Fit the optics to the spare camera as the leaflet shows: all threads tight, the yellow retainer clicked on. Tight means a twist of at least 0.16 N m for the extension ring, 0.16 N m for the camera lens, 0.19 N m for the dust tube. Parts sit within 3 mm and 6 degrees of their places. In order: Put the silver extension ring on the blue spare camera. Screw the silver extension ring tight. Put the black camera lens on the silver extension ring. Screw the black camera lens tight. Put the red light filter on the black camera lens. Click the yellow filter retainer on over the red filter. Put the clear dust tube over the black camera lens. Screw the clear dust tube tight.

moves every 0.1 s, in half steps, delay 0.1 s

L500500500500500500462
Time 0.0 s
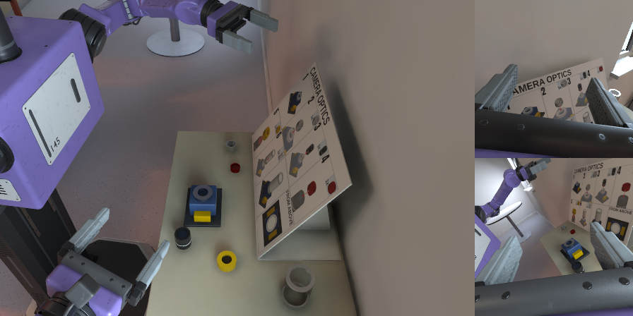C544 R461614331538507592589526462094e361637285 L516593448580507440440512421094e415614537

L500490500501500504500
L501476502502498511500
L496460501505496518500
L488452501507494529500
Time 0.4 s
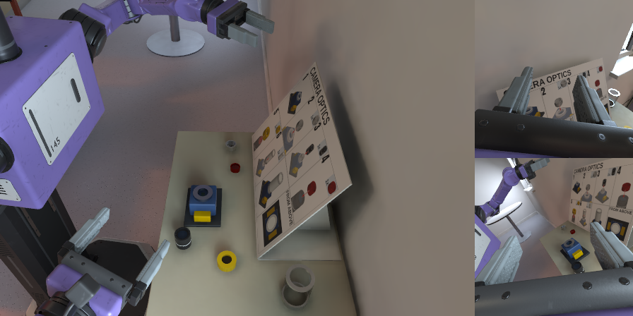C544 R461614331538507592589526462094e361637285 L516591448580510441440510421056e416612537

L478482500509492535500
L469534501510490541500
L468586502512488543500
L469612504513486542500
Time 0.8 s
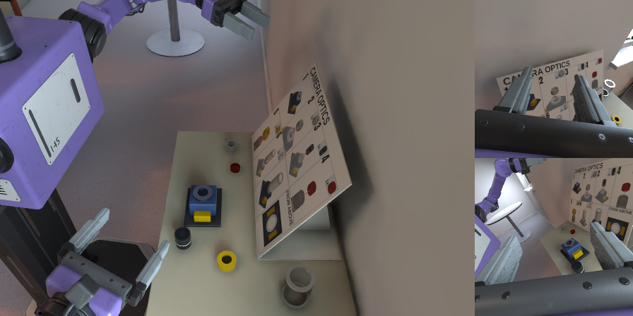C544 R461614331538507592589526462094e361637285 L512590448579529446442503418056e418605537

L472620504513484542500
L472620504513482542500
L469618504513482542500
L469618504514482539500
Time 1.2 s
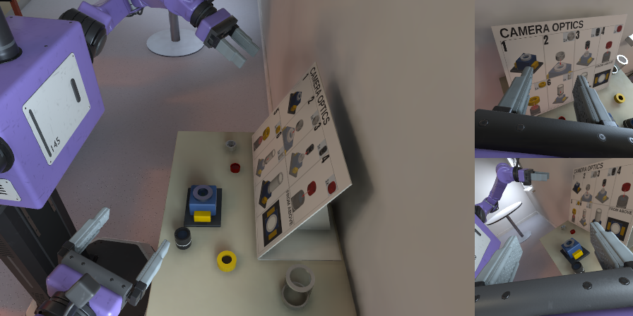C544 R461614331538507592589526462094e361637285 L508610449574551455451496413056e418606537

L468618507515480538500
L470618506515478538500
L468618507515478538500
L467618505517476537500
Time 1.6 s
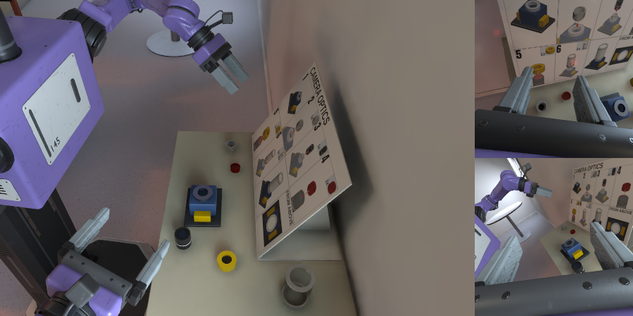C544 R461614331538507592589526462094e361637285 L502630449565569468462494408056e421603537

L468616507519476536500
L467616508519474536500
L470610506517478529500
L472602504513482523500e558470468
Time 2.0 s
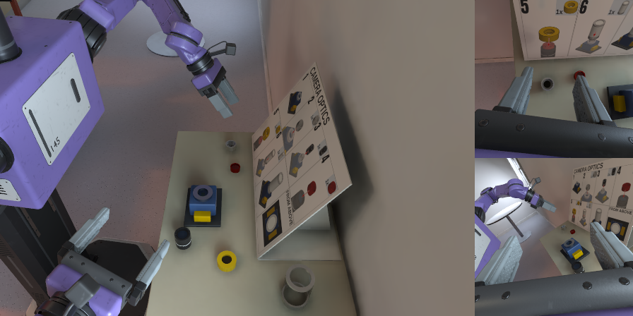C544 R461614331538507592589526462094e361637285 L497649451553584485477497403056e429593534

L475584502509488513500
L482564502
L488540501
hold
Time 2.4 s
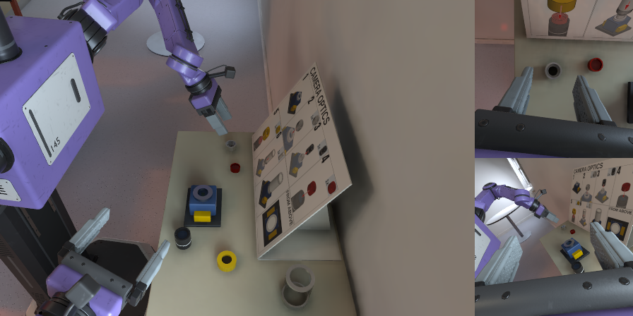C544 R461614331538507592589526462094e361637285 L494663451547588493484500401056e437590529

hold
hold
L501502502
L511514498
L524530496
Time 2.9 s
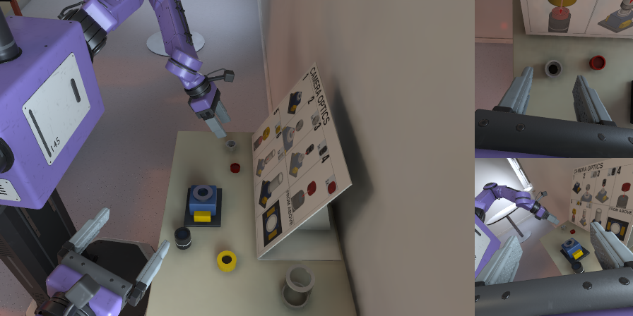C544 R461614331538507592589526462094e361637285 L493665451547588493484500401056e438590529

L535550491
L539564491
L532566493
L519556497498502501500
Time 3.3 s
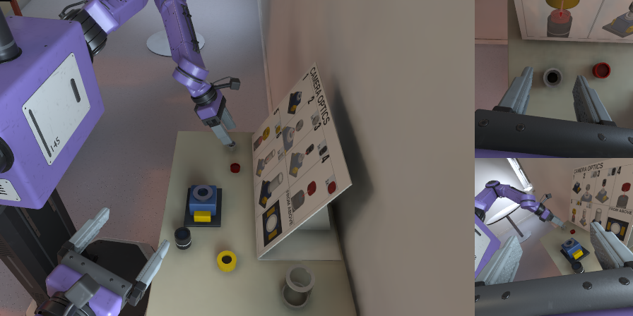C544 R461614331538507592589526462094e361637285 L498671450546588493484500401056e444589525

L506536498
L500518500
L500506500500500500500
hold
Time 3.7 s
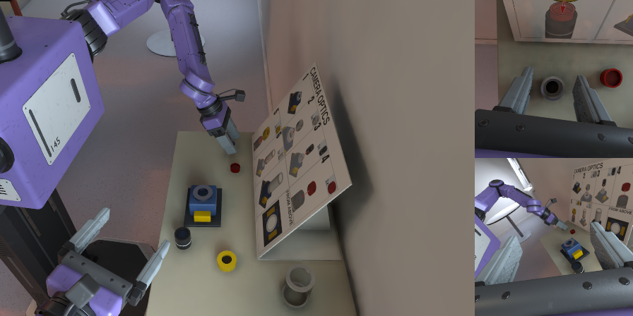C544 R461614331538507592589526462094e361637285 L500679449546588492483500401056e448591523

hold
hold
L500500500500500500468
hold
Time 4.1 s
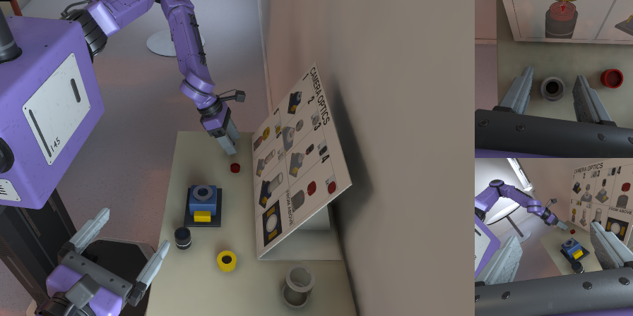C544 R461614331538507592589526462094e361637285 L500679449546589492483500401056e448591522

hold
hold
L499498498
L493490486500502500500
L485478469500506500490
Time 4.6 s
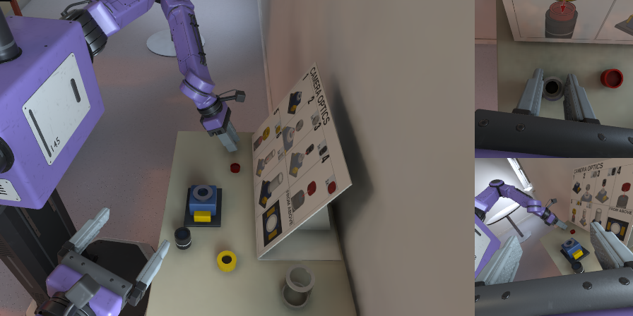C544 R461614331538507592589526462094e361637285 L500679449546589492483500401031e448591522

L475462444501516502500
L466452424501526502500
L457450406502534503500
L452454395499538503500
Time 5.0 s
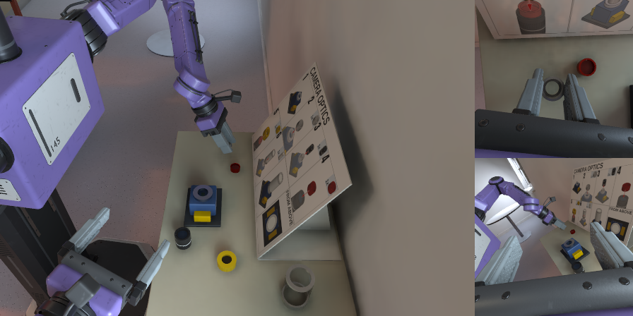C544 R461614331538507592589526462094e361637285 L496673440544589488474500403031e451587519

L449458387499540503500
L448464386498540501500
L447468384498540501500
L447472384497540499500
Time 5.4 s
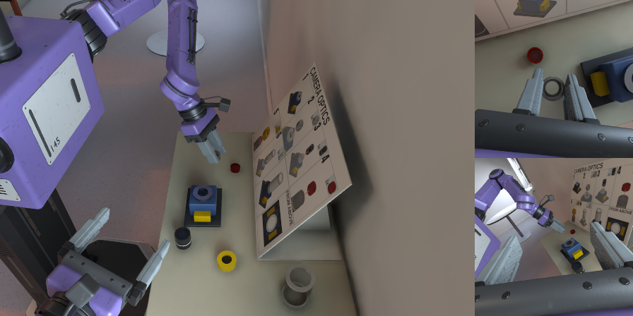C544 R461614331538507592589526462094e361637285 L488666422540589479453500412031e458581510

L450474389497538499500
L454476398498534497500
L463480419499526498500
L473486441497518499500
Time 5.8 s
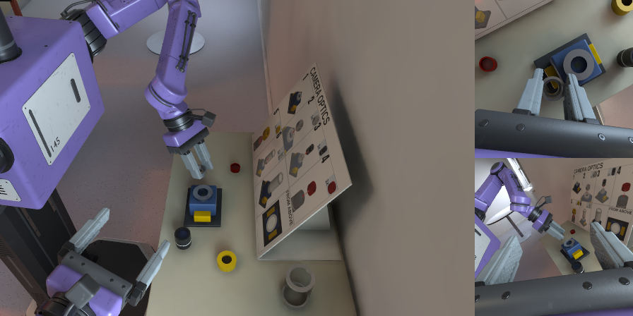C544 R461614331538507592589526462094e361637285 L480662404536589471436501423031e465577497

L484492465
L492496481
hold
hold
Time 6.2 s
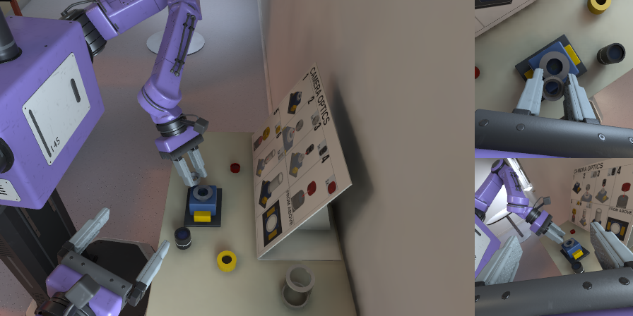C544 R461614331538507592589526462094e361637285 L477661398534589468432500427031e467576491

hold
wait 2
L510500493
L521502484501500497500
L528504474
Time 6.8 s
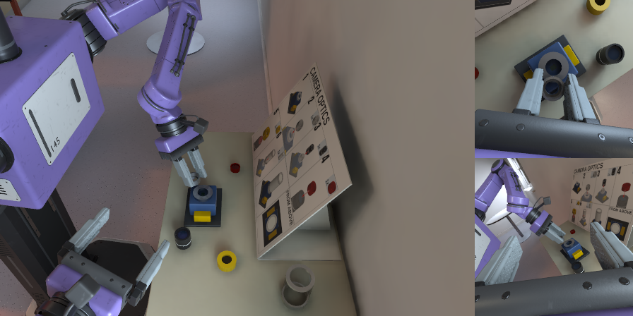C544 R461614331538507592589526462094e361637285 L477661397534589468432500427031e467576490

L530508473
L523512480500500500500
L514514488
L505516497
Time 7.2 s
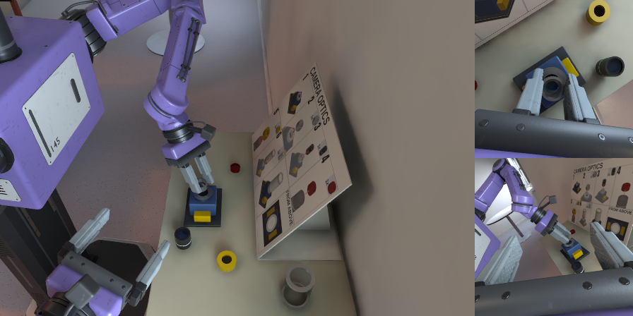C544 R461614331538507592589526462094e361637285 L482662393535588468432501427031e469577486

L502514499
L500510500
L500506500
L500504500
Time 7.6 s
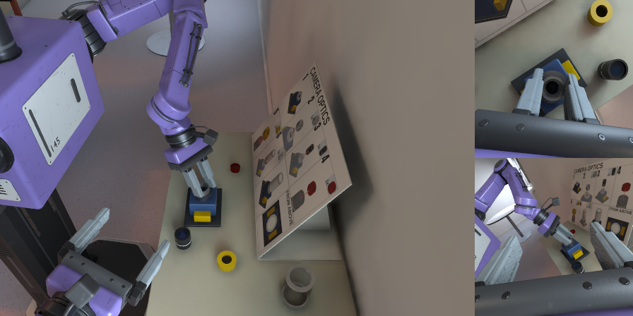C544 R461614331538507592589526462094e361637285 L483664393534588468432500427031e470579485

hold
hold
hold
L500502500500500500515
hold
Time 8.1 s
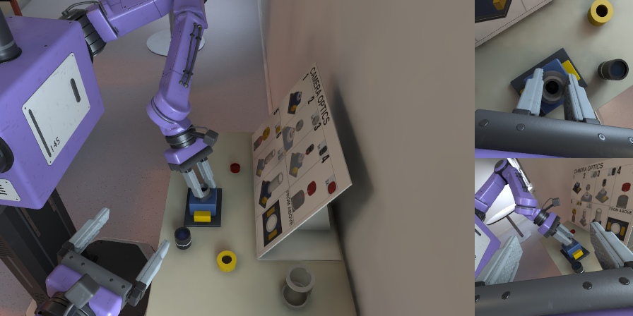C544 R461614331538507592589526462094e361637285 L483664392534588468432500427033e470579485

hold
hold
L499500503505500504500
L498502504509500511500
L498504504518500519500
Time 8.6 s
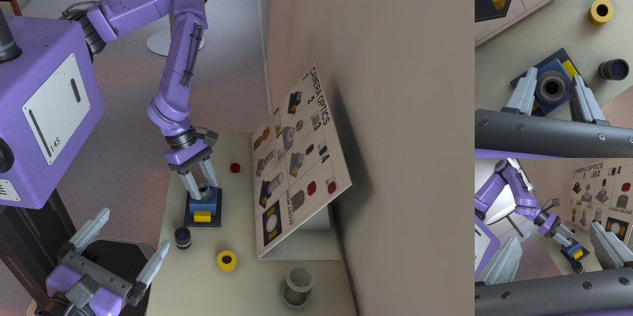C544 R461614331538507592589526462094e361637285 L483665393534589469432500427046e470579485

L495504503523500523500
L495504503526500528500
L494502506526500528500
L494502506527500530500
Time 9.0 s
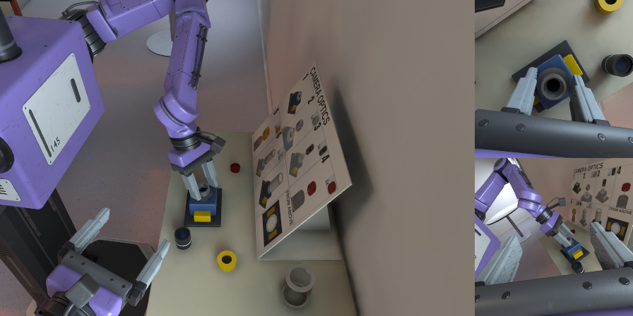C544 R461614331538507592589526462094e361637285 L482665393523595479432501427046e471578481

L494502506526500528500
L493502504524500525500
L495502503519500521500
L497500502514500514500
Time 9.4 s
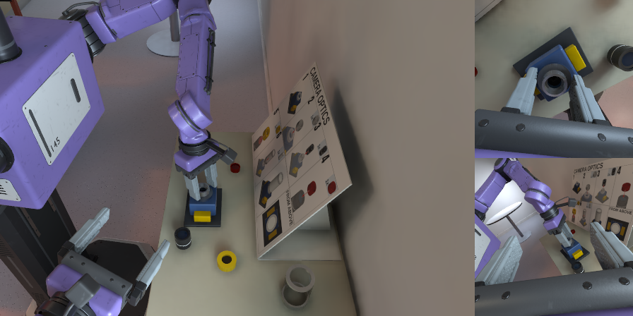C544 R461614331538507592589526462094e361637285 L481666394507600494432500427046e472578474

L498500501508500509500
hold
hold
hold
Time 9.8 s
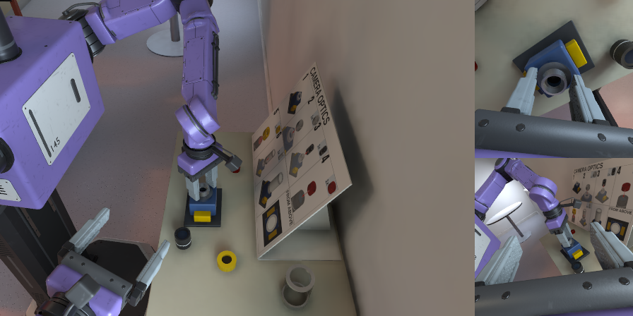C544 R461614331538507592589526462094e361637285 L481666394500600500431500427046e472578471

L500500500500518500480
L500500500500542500500
L500500500500578500500
L501502502500606500500
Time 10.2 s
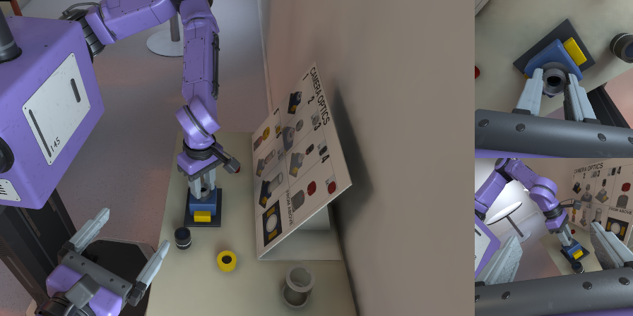C544 R461614331538507592589526462094e361637285 L481666394500600500422500437031e472578471

L501502502500624500500
L501502502500632500492
L500502500500634500500
L500502500500636500500
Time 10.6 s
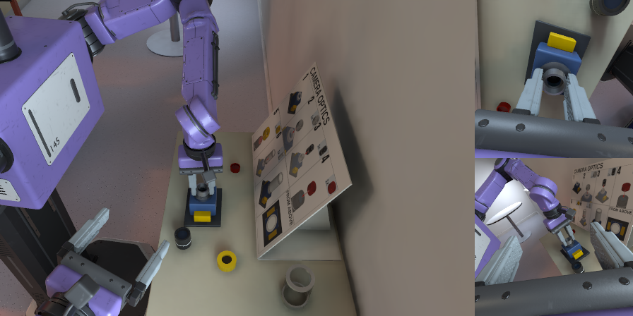C544 R461614331538507592589526462094e361637285 L481666394500600500400500501031e472578471

L500502500500636500500
L500502500500636500500
L500502500500634500500
L501502502500634500500
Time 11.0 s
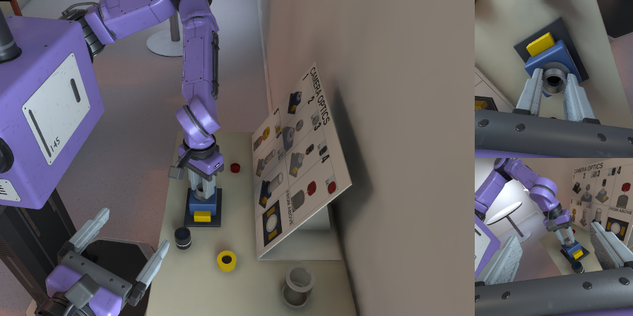C544 R461614331538507592589526462094e361637285 L481666394500600500430500571031e472577471

L501502502502634499500
L501502502502636499500
L501502502502636499500
L501502502500636500500
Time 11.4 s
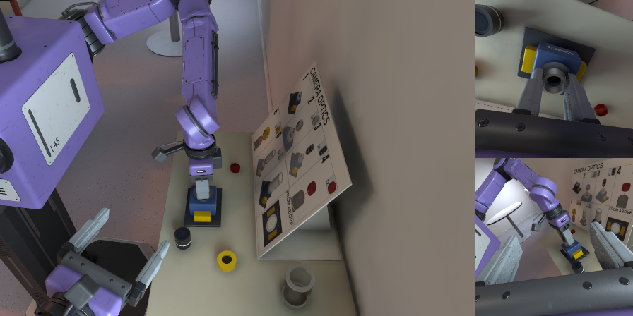C544 R461614331538507592589526462094e361637285 L481666394500600500500500600031e472577471

L501502502500634500500
L501502502502628499500
L501502502502592499500
hold
